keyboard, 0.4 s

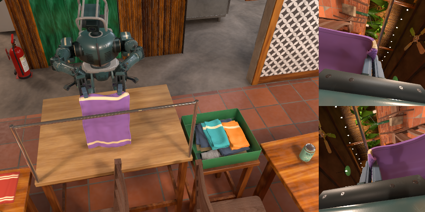R -359 1028 1133, 37 0 -93, 0 100 0, 5. L -191 1035 1166, 4 2 -100, 0 -100 -2, 4. Base. Camera 2242, 1 69 72, 100 -1 0

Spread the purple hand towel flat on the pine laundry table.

R> a2 f11 w10 i1 x5 L> a1 f10 w9 i1 x3
